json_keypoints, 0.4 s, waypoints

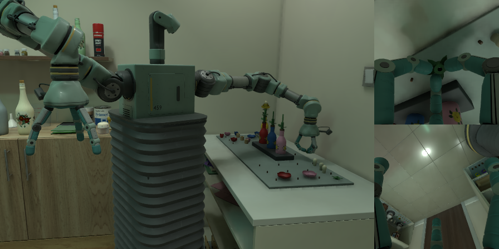R 388 -426 280, 0 0 -100, 0 100 0, 142, tips 0 -82 147, 71 41 147, -71 41 147. L 262 730 47, 0 0 -100, 89 -45 0, 18, tips 0 21 132, 12 -9 130, -12 -8 130. Base. Camera 1077 -559 451, -81 55 -19, 56 83 1
{"right": {"points": [388.5, -425.9, 400.3, 388.3, -507.0, 280.3, 388.3, -344.9, 280.3], "thumb": [0.0, -81.8, 146.7], "index": [70.7, 40.8, 146.7], "middle": [-70.7, 40.8, 146.7]}, "left": {"points": [262.1, 730.4, 166.7, 278.7, 721.9, 46.7, 245.1, 739.0, 46.7], "thumb": [0.0, 20.9, 131.7], "index": [12.4, -8.5, 130.3], "middle": [-12.1, -8.3, 130.3]}, "base": [0.0, 0.0, 0.000]}

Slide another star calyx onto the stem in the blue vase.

{"right": {"points": [388.6, -426.0, 400.2, 388.2, -507.0, 280.2, 388.2, -344.9, 280.3]}, "left": {"points": [222.6, 719.5, 264.2, 242.6, 714.4, 144.1, 202.2, 724.7, 144.2], "thumb": [0.0, 21.9, 131.8], "index": [15.3, -8.8, 131.9], "middle": [-15.1, -8.7, 132.0]}, "base": [0.2, 0.0, 0.000]}
